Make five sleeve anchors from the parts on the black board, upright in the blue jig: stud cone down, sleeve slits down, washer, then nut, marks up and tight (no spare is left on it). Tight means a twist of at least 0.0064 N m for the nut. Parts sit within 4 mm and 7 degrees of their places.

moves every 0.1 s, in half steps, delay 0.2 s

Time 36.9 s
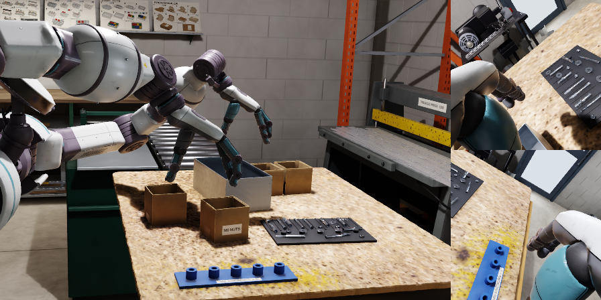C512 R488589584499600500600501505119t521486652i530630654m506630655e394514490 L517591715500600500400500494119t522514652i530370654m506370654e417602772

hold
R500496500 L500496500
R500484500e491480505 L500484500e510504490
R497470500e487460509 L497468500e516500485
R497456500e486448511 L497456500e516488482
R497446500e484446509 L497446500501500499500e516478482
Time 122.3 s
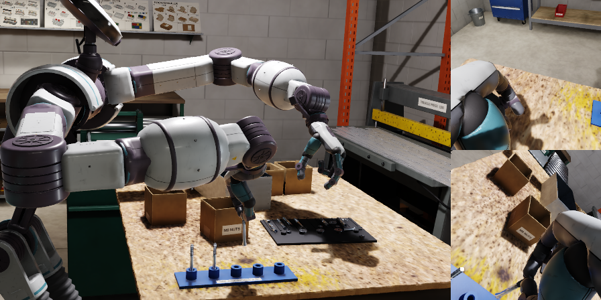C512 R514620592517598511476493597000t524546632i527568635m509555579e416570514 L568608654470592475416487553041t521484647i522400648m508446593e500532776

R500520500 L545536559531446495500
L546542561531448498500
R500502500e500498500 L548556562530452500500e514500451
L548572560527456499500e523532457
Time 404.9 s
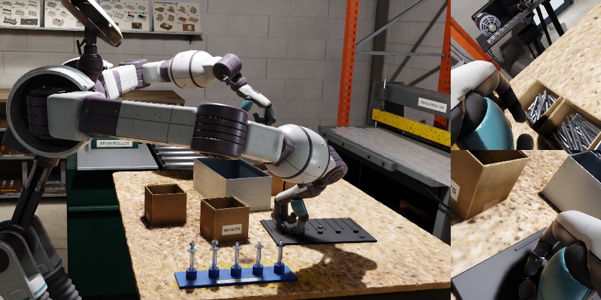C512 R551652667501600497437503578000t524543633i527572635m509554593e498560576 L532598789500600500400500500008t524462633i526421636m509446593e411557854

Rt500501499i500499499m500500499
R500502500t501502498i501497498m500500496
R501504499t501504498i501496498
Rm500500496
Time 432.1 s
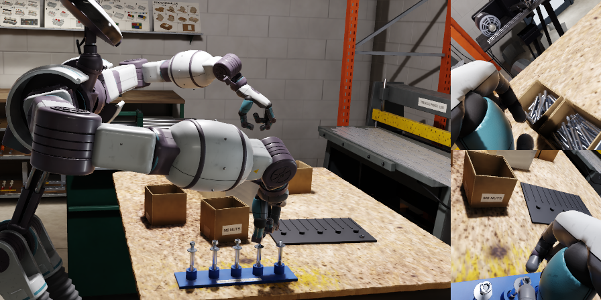C512 R525630593487599499534506594009t524537633i526579635m508554592e429556517 L532598789500600500400500500008t524462633i526421636m509446593e411557854

R500456500
R512448510500510500500
R536456532500528497500e514478506
R562476554499536496500
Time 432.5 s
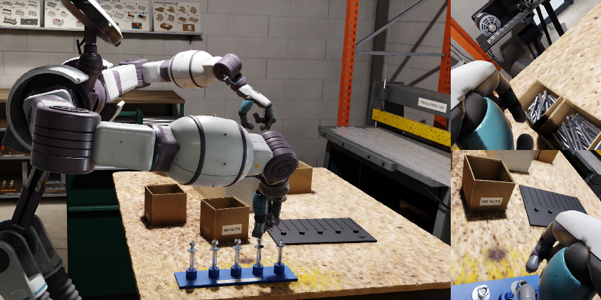C512 R525624593487599499535505594009t524537633i526579635m508554592e428555517 L532598789500600500400500500008t524462633i526421636m509446593e411557854

R583488571499534496500
R595500581499530496500
R598502584499526496500e593468550
R596502585497524494500e594466557
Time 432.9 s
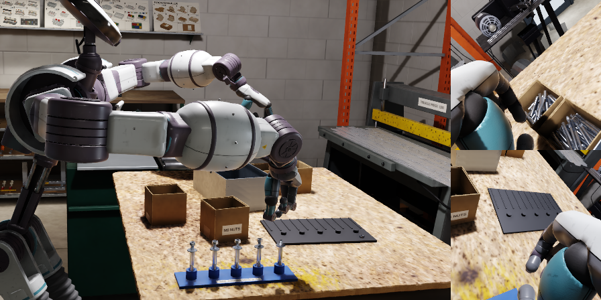C512 R539619605488599501556506583009t524537633i526579635m508554592e442550523 L532597789500600500400500500008t524462633i526421636m509446593e411557854

R595498584497524494500e591466562
R595500584497526494500e593474569
R598498584499526493500e587468575
R596504585497524494500
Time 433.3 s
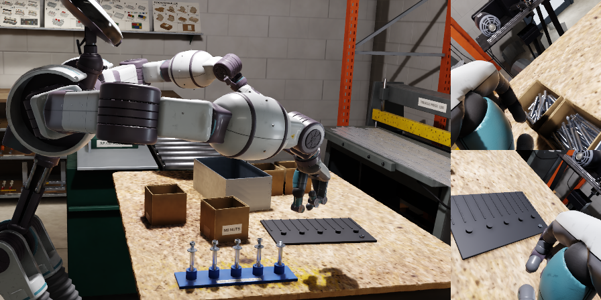C512 R557620620490599501568506573009t524537633i526579635m508554593e457544532 L532598789500600500400500500008t524462633i526421636m509446593e411557854

R598498584497524494500
R595508584497526494500e583482595
R596506582497526494500e577480600
R591520579497526494500e573488604
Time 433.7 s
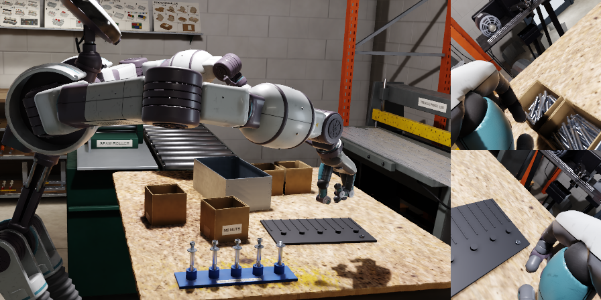C512 R577619637492600501580506559009t524537633i526579635m508554593e476539550 L532598789500600500400500500008t524462633i526421636m509446593e411556854

R584540575497528494500e566496605
R566566559496526496500
R546576537496520496500
R525572518497514494500
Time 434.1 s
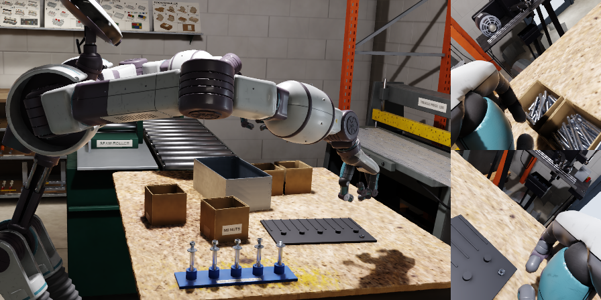C512 R597624654493600501590506542009t524537633i526579635m508554593e492537571 L532597789500600500400500500008t524462633i526421636m509446593e411557854

R511556506
R501536501
R499518499
hold
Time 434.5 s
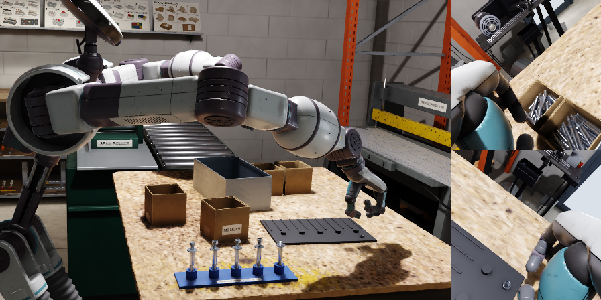C512 R603639659495600499594505532009t524537633i526579635m508554593e499543581 L532598789500600500400500500008t524462633i526421636m509446593e411557854

hold
hold
R503512503e504496510
R504524507e508506514
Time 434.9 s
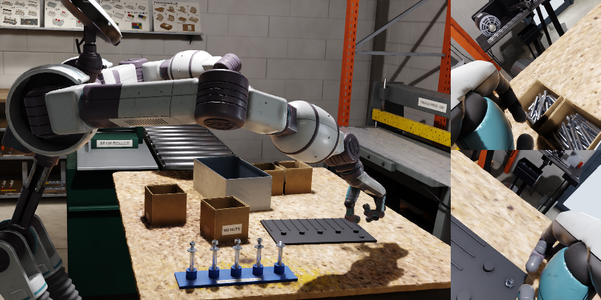C512 R603640660496600499595504532009t524537633i526579635m508554593e499544581 L532598789500600500400500500008t524462633i526421636m509446593e411557854

R505534511
R505538511500502500500
R505536509
R503530506
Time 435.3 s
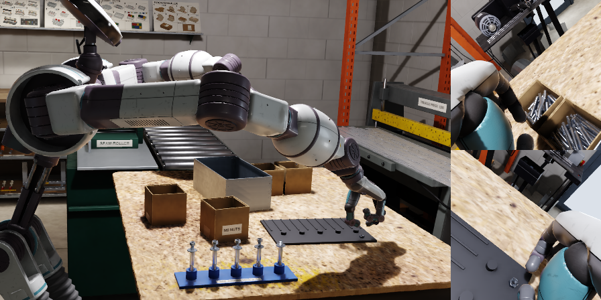C512 R604646661496600499595504532009t524537633i526579635m508554593e500547584 L532598789500600500400500500008t524462633i526421636m509446593e411557854

R501522501499500499500
R500514500
R500510500
R500508500
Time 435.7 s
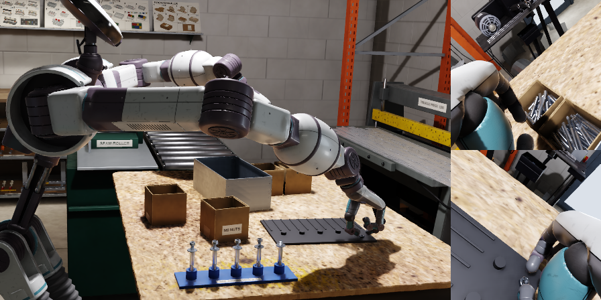C512 R604651662496600499595504532009t524537633i526579635m508554593e501550586 L532597789500600500400500500008t524462633i526421636m509446593e411557854

hold
hold
Rt500502500i500499500
Rt500505500i500495500
hold
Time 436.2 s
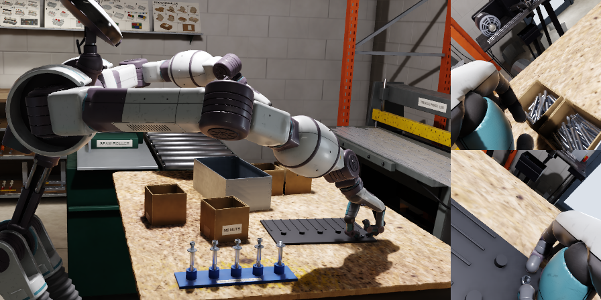C512 R604652662496600499595504532009t524537633i526578635m508554593e502550586 L532598789500600500400500500008t524462633i526421636m509446593e411557854

Rt500504500i501495501
Rt500503500i501495501
Ri501495500
Rt500499499i500499499
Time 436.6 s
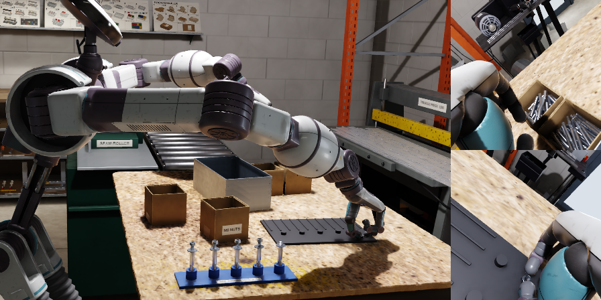C512 R604652662496600499595504532001t524542634i527573635m508554593e502550586 L532598789500600500400500500008t524462633i526421636m509446593e411557854

Rt500501498i500499498m500500499
Rt500502498i500498498m500500496
hold
Rt500503499i500497499m500500496
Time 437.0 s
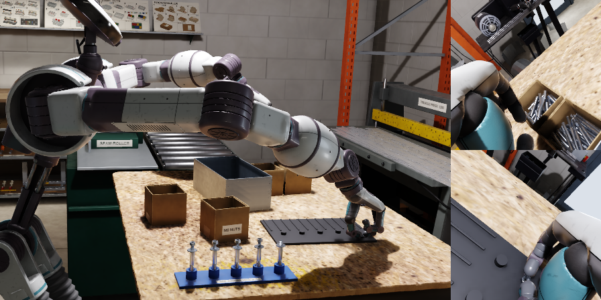C512 R604653662496600499595504532000t524542633i527571635m508554592e502550586 L532598789500600500400500500008t524462633i526421636m509446593e411557854

Rm500500496
Rt501503499m500500496
R500500500i501497499m500500496
R500496500m500500496
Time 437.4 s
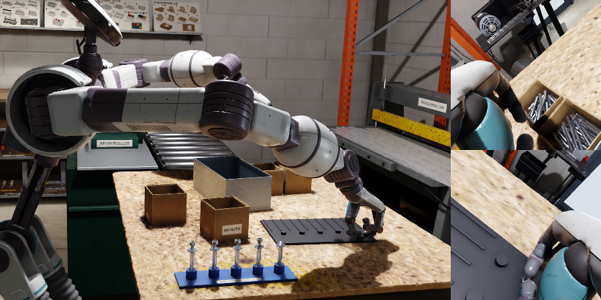C512 R604653662496600499595504532000t524543632i527571635m508554587e502550586 L532598789500600500400500500008t524462633i526421636m509446593e411557854

R500490500t501504499m500500496
R500484500
R500478500i500496499m500501497
R500462497
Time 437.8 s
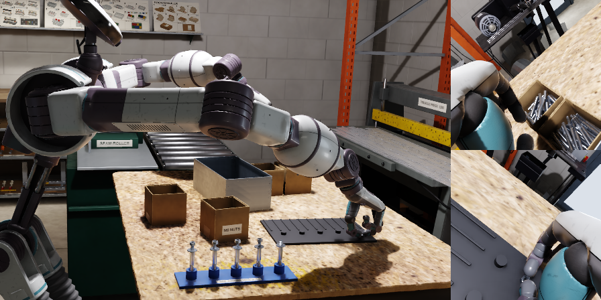C512 R604651662496600499595504532000t524543633i528571635m508554581e501549585 L532598789500600500400500500008t524462633i526421636m509446593e411557854

R496442493500502500500e491466487
R482420481501508501500e480446472
R464406468501516501500e467434457
R452400455503522503500e455428443
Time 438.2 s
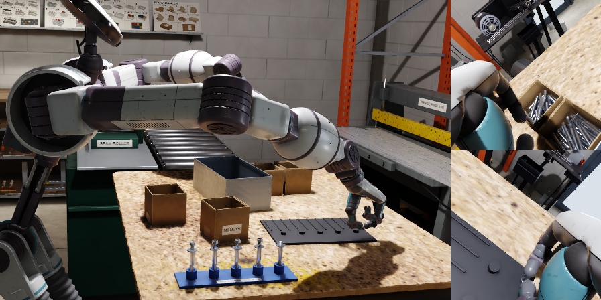C512 R604642661496600499595504530000t524543633i527570636m508555579e499542582 L532598789500600500400500500008t524462633i526421636m509446593e411557854

R441410443503528503500e448434436
R429440427504536502500e440448425
R418468415506542503500e435486407
R411488411506546503500e435506407
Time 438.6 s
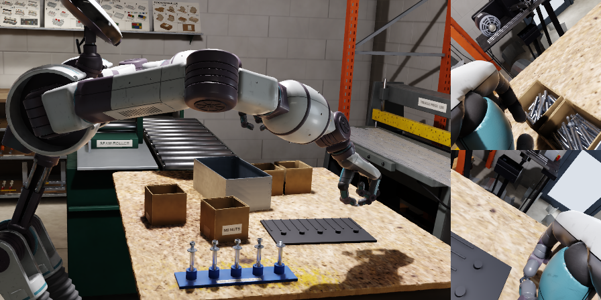C512 R593622651496600502599504513000t524543633i527570636m508555579e488529568 L532598789500600500400500500008t524462633i526421636m509446593e411557854

R408498408506548503500e435502416
R409500409506548503500e433496426
R408502411504548504500e430504431
R408500411504548502500e427516428
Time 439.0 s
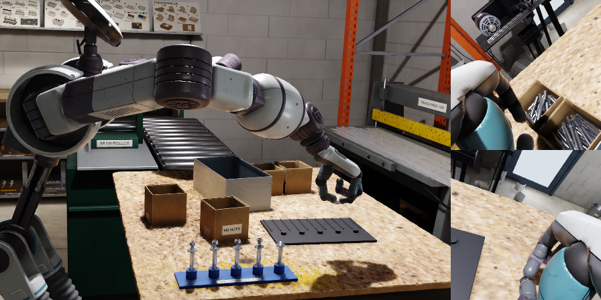C512 R574619632497600508598504480000t524543633i527570636m508555579e473529549 L532597789500600500400500500008t524462633i526421636m509446593e411557854

R407504409504548502500e426540424
R408506408504548502500e424544428
R409500409504548502500e423528438
R409504412504550502500e425522447
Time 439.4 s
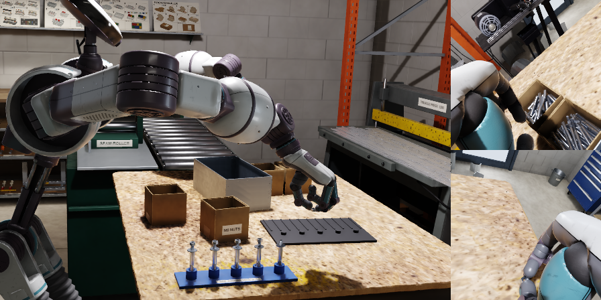C512 R555619614501599513585506447000t524543633i527570636m508555579e456536533 L532598790500600499400500500008t524462633i526421636m509446593e411557855

R415506421504550499500e429524454
R435518440503544500500e456522470
R459530462501536501500e483514488
R482540481500522503500e504508499
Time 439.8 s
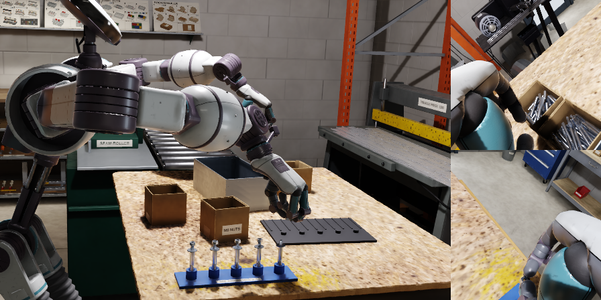C512 R537620597508598516561507421000t524543633i527570636m508555579e441541524 L532597789500600500400500500008t524462633i526421636m509446593e411557854

R497540494
R500528500499502501500
hold
hold
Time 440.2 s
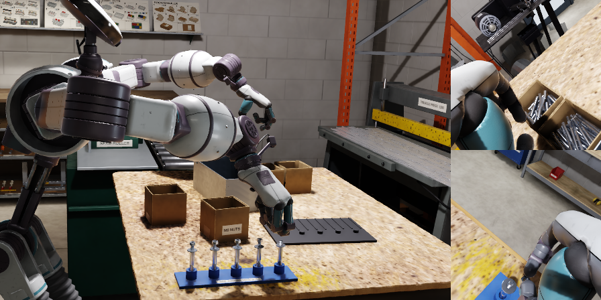C512 R533627593510598515551508414000t524543633i527570636m508555579e442543524 L532598789500600500400500500008t524462633i526421636m509446593e411557854

hold
R501502501
R506502503496500501500
R508502506490500501500e526502514
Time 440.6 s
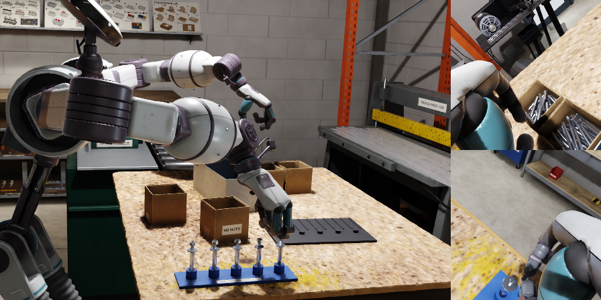C512 R533628593510598515550508414000t524543633i527570636m508555579e442543524 L532597789500600500400500500008t524462633i526421636m509446593e411557854

R510502507e524508511 Le500498500
R508504506496500501500e514516503
R510500505e511504506
R504510502
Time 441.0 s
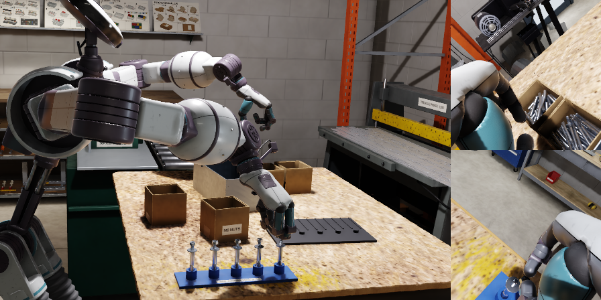C512 R535628594509599510550504414000t524543633i527570636m508555579e446544526 L532598790500600500400500500008t524462633i526421636m509446593e411557855

R508500503
R501514501
R501506501i501496497m500501500
R500504500
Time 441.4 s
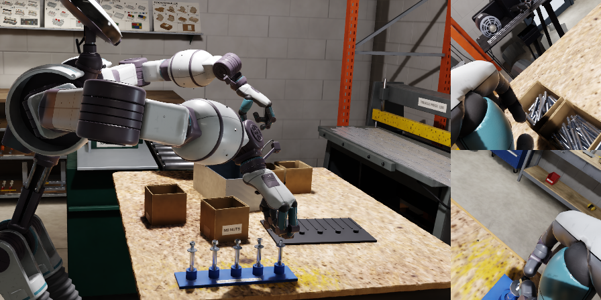C512 R536629595509599510551504414000t524543633i527570636m508555579e448545527 L532598789500600500400500500008t524462633i526421636m509446593e411556854

R500504500
R500504500
R500504500
R500504500
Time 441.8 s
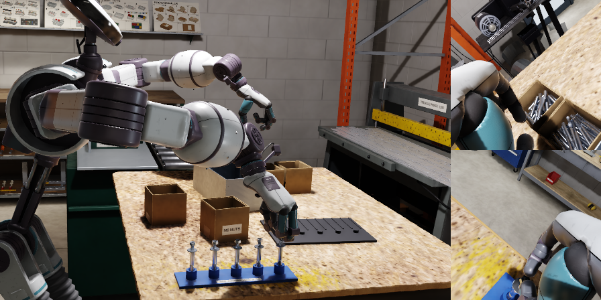C512 R536630595509599510551504414000t524543633i527570635m508556579e448545527 L532597789500600500400500500008t524462633i526421636m509446593e411556854

R500504500
R500500500
hold
hold
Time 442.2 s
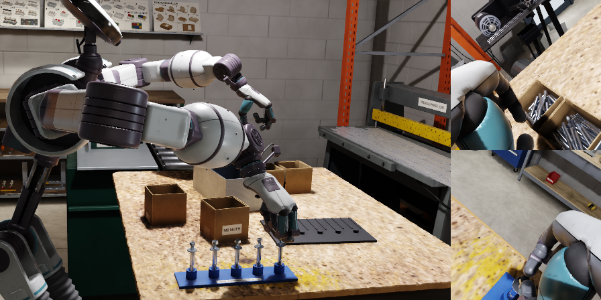C512 R536631595509599510551504414000t524543633i527570635m508556579e448545527 L532598789500600500400500500008t524462633i526421636m509446593e411556854

hold
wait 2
R500500500500516500500
R499500501500532500500
R500500503500540500500
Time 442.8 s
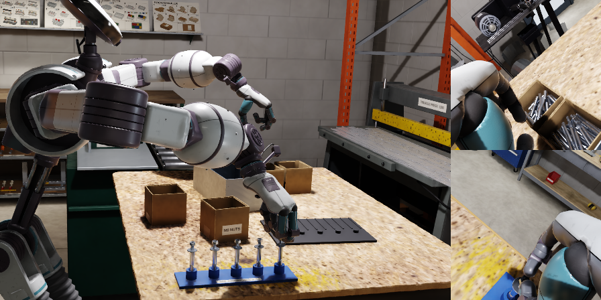C512 R536631595509599510547504412000t524543633i527570635m508556579e449545527 L532597789500600500400500500008t524462633i526421636m509446593e411556854

R500500503500540500500
R500502503500540500500e540494528
R500500503499540501500
R500500503499540501500
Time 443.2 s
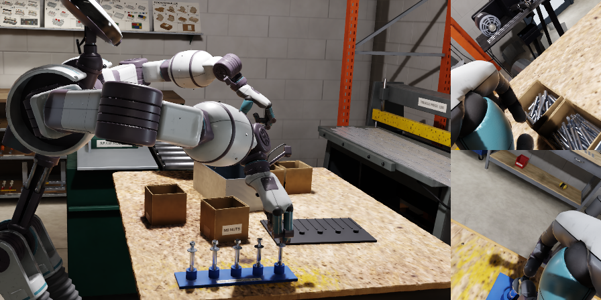C512 R536631595512599507523504403000t524543633i527570635m508556579e455545531 L532598789500600500400500500008t524462633i526421636m509446593e411556854

R500502503499536501500
R500502503499524501500e523494519
hold
hold
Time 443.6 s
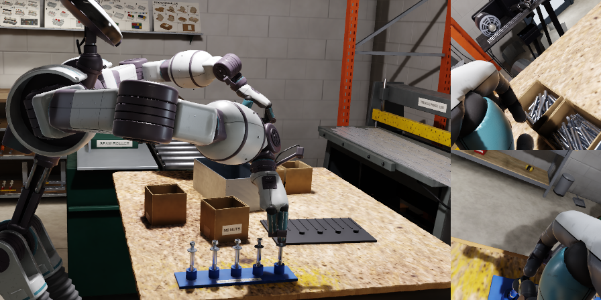C512 R536631595513599503495504400000t524543633i527570635m508556579e463544536 L532598789500600500400500500008t524462633i526421636m509446593e411557854

hold
hold
R501496499
R500492500
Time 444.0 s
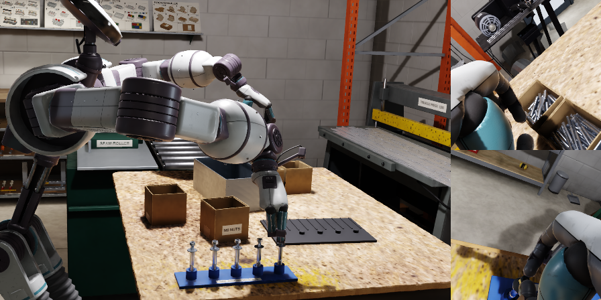C512 R536631595513599502494503400000t524543633i527570635m508556579e464544537 L532598789500600500400500500008t524462633i526421636m509446593e411556854

R500490500
R500492500
hold
R500498500
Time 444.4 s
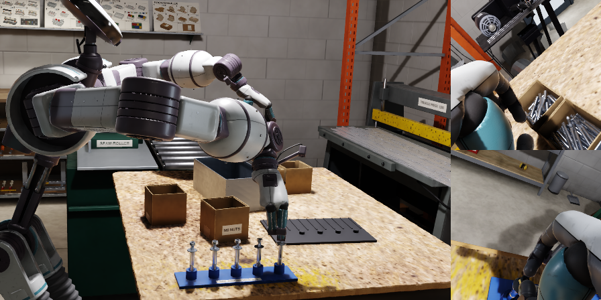C512 R536629595513599502494503400000t524543633i527570635m508556579e463543537 L532598789500600500400500500008t524462633i526421636m509446593e411556854

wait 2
R500504500
R500508500
R500508500
R500506500
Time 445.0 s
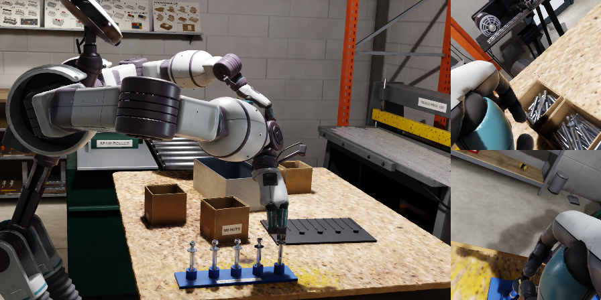C512 R536630595513599502495503400000t524543633i527570635m508556579e463544537 L532598789500600500400500500008t524462633i526421636m509446593e411556854

hold
hold
hold
Rt500502499i500498499
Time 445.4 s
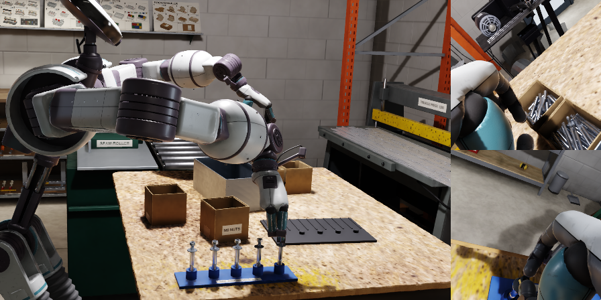C512 R536631595513599502495503400000t524543633i527570635m508556579e464544537 L532598789500600500400500500008t524462633i526421636m509446593e411556854

Rt500500499i500499500
Rt500499500i500501500
hold
Rt500498500i500502500
Rt500496500i499506500m500499506
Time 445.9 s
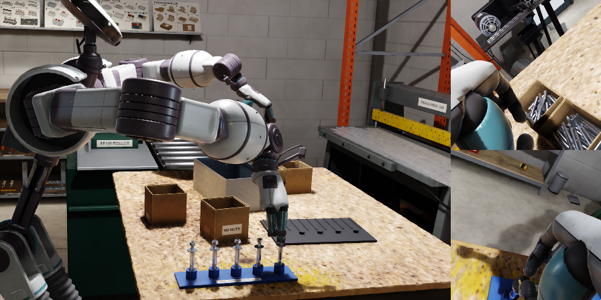C512 R536631595513599502495503400001t524542633i527570635m508556579e463544537 L532598789500600500400500500008t524462633i526421636m509446593e411556854

Rt500496500i499507500m500498509
Rm500498509
Rm500500507
Rm500500505
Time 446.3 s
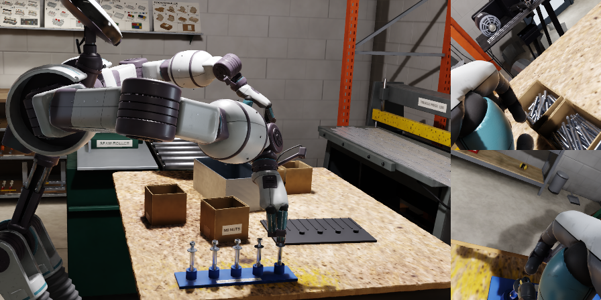C512 R536631595513599502495503400007t524539633i526577635m508554586e463544537 L532598789500600500400500500008t524462633i526421636m509446593e411556854

hold
Rm500500502
R500498500
R500494500
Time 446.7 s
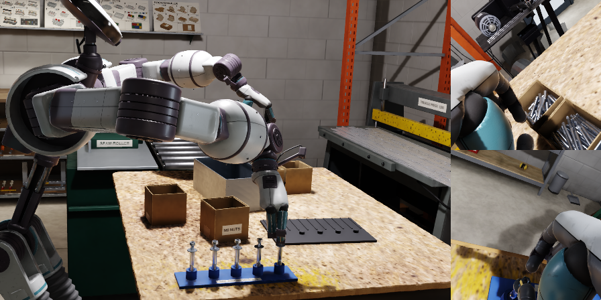C512 R536631595513599502495503400008t524538633i526578635m508554592e463544537 L532598789500600500400500500008t524462633i526421636m509446593e411556854

R500478500
R500460500
R500450500
R500452500e492480497
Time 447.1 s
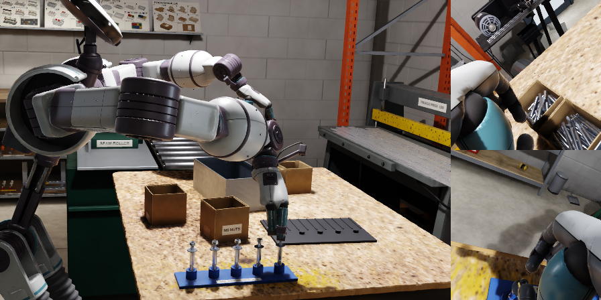C512 R536626595513599502495503400008t524538633i526578635m508554593e462543536 L532598789500600500400500500008t524462633i526421636m509446593e411556854

R500466500e494480500
R500484500
hold
hold
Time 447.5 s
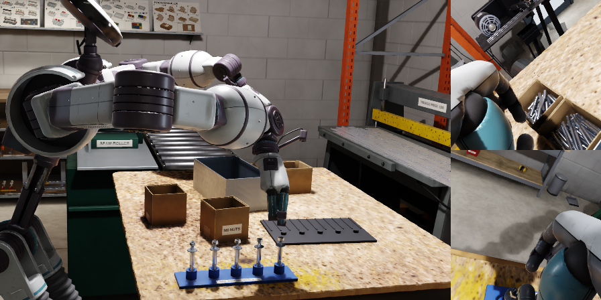C512 R536618595513599503495503400008t524538633i526578635m508554593e461539536 L532597789501600500400501500008t524462633i526421636m509446593e411556854

hold
Rt500500502i499502503
Rt500493509i497512513
Rt501477519i496531519
